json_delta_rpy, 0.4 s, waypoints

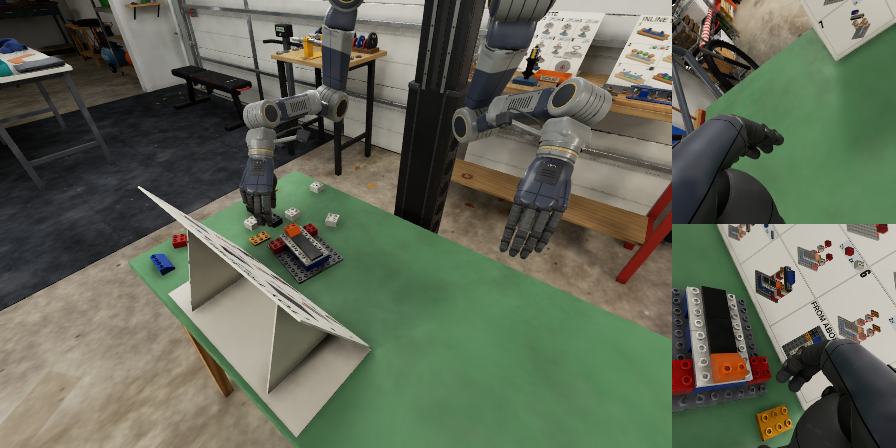R 479 -139 77, 1 0 -100, 80 59 1, 60, tips 15 10 125, 24 85 126, 6 85 125, -10 40 66, -21 39 59. L 289 371 164, 0 0 -100, -99 -11 0, 96, tips 15 12 123, 21 -106 124, 4 -106 125, -13 -107 122, -28 -104 102. Base. Camera 855 415 563, -58 -51 -63, -65 76 -2

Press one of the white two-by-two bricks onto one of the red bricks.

{"right": {"position": {"x": 5.1, "y": -38.7, "z": -13.5}, "rotation": {"roll": 0.1, "pitch": 0.5, "yaw": 32.6}, "grip": 0.62, "thumb": {"thumb_x": 0.0, "thumb_y": -0.4, "thumb_z": -0.1}, "index": {"index_x": -0.1, "index_y": -2.0, "index_z": -0.5}, "middle": {"middle_x": 0.0, "middle_y": -0.9, "middle_z": -0.1}, "ring": {"ring_x": 0.0, "ring_y": -0.5, "ring_z": 0.3}, "little": {"little_x": -0.1, "little_y": 0.1, "little_z": -0.3}}, "left": {"position": {"x": -0.2, "y": -0.3, "z": 0.2}}}
